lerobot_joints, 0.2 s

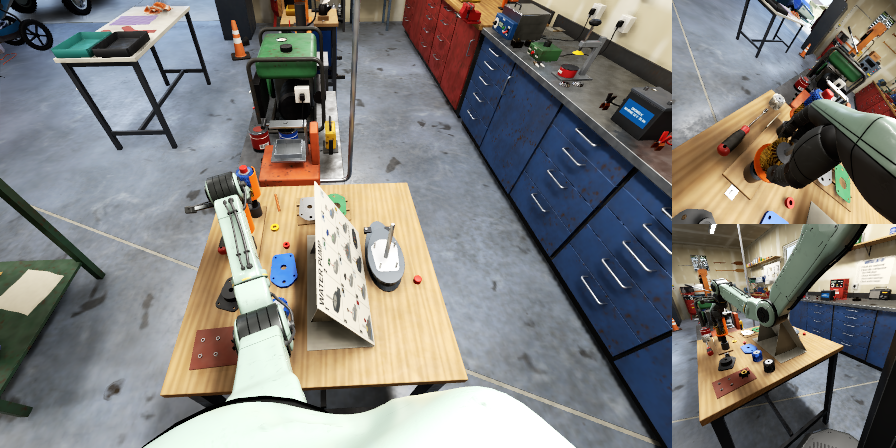R joints 20 37 76 -5 -77 8, 763 -247 968, 0 1 -100, 88 -48 -1, 47, tips 22 25 150, 29 92 152, 4 91 152, -16 104 145. Torso joints 686. Base. Head -42 49. Camera 88 -53 1664, 49 -44 -75, -67 -74 0
{"j1.pos": 20.0, "j2.pos": 36.9, "j3.pos": 76.3, "j4.pos": -5.1, "j5.pos": -76.9, "j6.pos": 8.5, "grip.pos": 41, "thumb_x.pos": 22.4, "thumb_y.pos": 25.5, "thumb_z.pos": 150.4, "index_x.pos": 29.2, "index_y.pos": 91.8, "index_z.pos": 151.8, "middle_x.pos": 4.1, "middle_y.pos": 90.6, "middle_z.pos": 151.8, "ring_x.pos": -16.1, "ring_y.pos": 104.3, "ring_z.pos": 145.4, "t1.pos": 686.1, "forward.pos": 0.0, "left.pos": 0.0, "turn_left.pos": 0.0, "pan.pos": -42.1, "tilt.pos": 48.6}

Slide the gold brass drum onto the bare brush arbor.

{"j1.pos": 20.0, "j2.pos": 36.9, "j3.pos": 76.2, "j4.pos": -5.2, "j5.pos": -76.8, "j6.pos": 8.5, "grip.pos": 53, "thumb_x.pos": 16.9, "thumb_y.pos": 8.5, "thumb_z.pos": 148.4, "index_x.pos": 29.2, "index_y.pos": 99.8, "index_z.pos": 151.8, "middle_x.pos": 4.1, "middle_y.pos": 99.6, "middle_z.pos": 151.8, "ring_x.pos": -16.1, "ring_y.pos": 104.2, "ring_z.pos": 145.4, "t1.pos": 686.0, "forward.pos": -0.3, "left.pos": 0.0, "turn_left.pos": 0.0, "pan.pos": -42.1, "tilt.pos": 48.6}
